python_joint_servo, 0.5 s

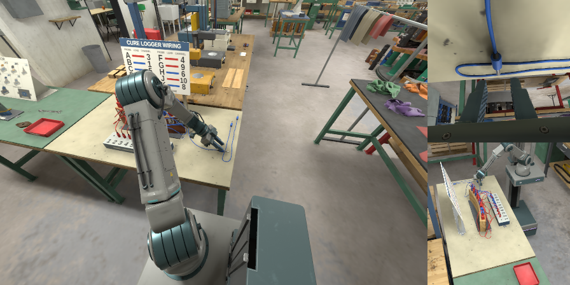R joints 56 44 -25 107 -37 48 -50, 28 -485 48, -70 -3 -71, 4 -100 1, 28. Torso joints 529. Base. Head -77 47. Camera -59 73 680, 15 -66 -73, -97 -22 0
arm.servo_j([0.979, 0.760, -0.441, 1.871, -0.638, 0.840, -0.870])
arm.gripper.move(0.028)
torso.move(0.529)
base.move(0.000, 0.000, 0.000)
head.move(-1.344, 0.821)

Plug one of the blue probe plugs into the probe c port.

arm.servo_j([0.980, 0.822, -0.437, 1.865, -0.633, 0.800, -0.831])
